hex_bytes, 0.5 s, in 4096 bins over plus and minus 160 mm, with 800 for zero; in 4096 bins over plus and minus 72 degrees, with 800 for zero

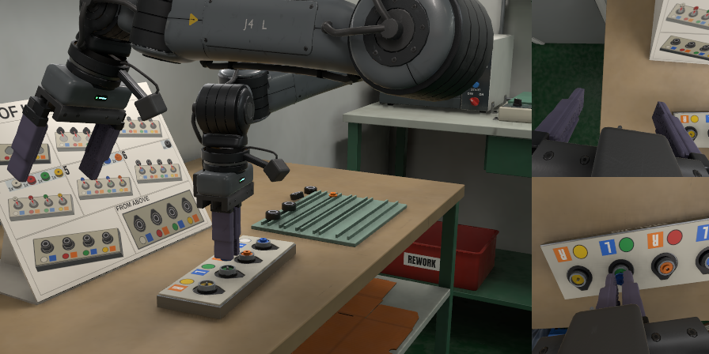R -57 367 1023, 0 100 0, 37 0 93, 10. L -250 202 852, -43 90 11, 58 18 80, 94. Base. Camera 430, 0 24 97, 100 0 0

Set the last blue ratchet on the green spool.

7F58018A6800800800FF9800800800800800800000800800800
